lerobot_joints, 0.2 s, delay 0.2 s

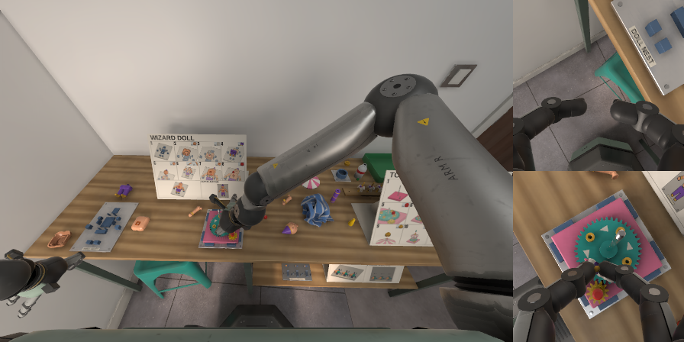R joints 106 4 -123 118 -34 -25 -138, 426 120 109, 30 44 -85, 88 -47 7, 1, tips 0 -11 145, 23 102 130, 0 7 147, -23 102 129. L joints 103 122 -119 127 -62 -39 -129, 275 598 72, 26 36 -89, 82 -58 1, 20, tips 0 20 129, 23 -103 129, 0 -18 130, -23 -103 129. Torso joints 749. Base. Head 0 46. Camera 133 3 676, 69 0 -72, 0 -100 0
{"right_j1.pos": 105.9, "right_j2.pos": 4.5, "right_j3.pos": -123.1, "right_j4.pos": 118.4, "right_j5.pos": -34.5, "right_j6.pos": -25.2, "right_j7.pos": -138.4, "right_grip.pos": 0, "right_thumb_x.pos": 0.0, "right_thumb_y.pos": -11.4, "right_thumb_z.pos": 145.1, "right_index_x.pos": 23.0, "right_index_y.pos": 101.9, "right_index_z.pos": 129.6, "right_middle_x.pos": 0.0, "right_middle_y.pos": 6.9, "right_middle_z.pos": 146.8, "right_ring_x.pos": -23.0, "right_ring_y.pos": 102.2, "right_ring_z.pos": 129.2, "left_j1.pos": 102.7, "left_j2.pos": 122.5, "left_j3.pos": -119.4, "left_j4.pos": 127.1, "left_j5.pos": -61.7, "left_j6.pos": -38.6, "left_j7.pos": -128.7, "left_grip.pos": 16, "left_thumb_x.pos": 0.0, "left_thumb_y.pos": 19.9, "left_thumb_z.pos": 128.7, "left_index_x.pos": 23.0, "left_index_y.pos": -102.5, "left_index_z.pos": 129.1, "left_middle_x.pos": 0.0, "left_middle_y.pos": -18.0, "left_middle_z.pos": 130.5, "left_ring_x.pos": -23.0, "left_ring_y.pos": -102.7, "left_ring_z.pos": 128.7, "t1.pos": 748.5, "forward.pos": 0.0, "left.pos": 0.0, "turn_left.pos": 0.0, "pan.pos": 0.0, "tilt.pos": 45.9}

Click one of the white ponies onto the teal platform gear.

{"right_j1.pos": 105.9, "right_j2.pos": 4.5, "right_j3.pos": -123.1, "right_j4.pos": 118.4, "right_j5.pos": -34.5, "right_j6.pos": -25.2, "right_j7.pos": -138.5, "right_grip.pos": 0, "right_thumb_x.pos": 0.0, "right_thumb_y.pos": -0.4, "right_thumb_z.pos": 140.1, "right_index_x.pos": 23.0, "right_index_y.pos": 91.9, "right_index_z.pos": 137.9, "right_middle_x.pos": 0.0, "right_middle_y.pos": -10.1, "right_middle_z.pos": 138.8, "right_ring_x.pos": -23.0, "right_ring_y.pos": 92.5, "right_ring_z.pos": 137.2, "left_j1.pos": 102.7, "left_j2.pos": 122.5, "left_j3.pos": -119.4, "left_j4.pos": 127.1, "left_j5.pos": -61.7, "left_j6.pos": -38.7, "left_j7.pos": -128.7, "left_grip.pos": 16, "left_thumb_x.pos": 0.0, "left_thumb_y.pos": 20.6, "left_thumb_z.pos": 128.8, "left_index_x.pos": 23.0, "left_index_y.pos": -102.1, "left_index_z.pos": 129.7, "left_middle_x.pos": 0.0, "left_middle_y.pos": -18.3, "left_middle_z.pos": 130.4, "left_ring_x.pos": -23.0, "left_ring_y.pos": -102.8, "left_ring_z.pos": 128.6, "t1.pos": 748.6, "forward.pos": 0.0, "left.pos": 0.0, "turn_left.pos": 0.0, "pan.pos": 0.0, "tilt.pos": 45.9}
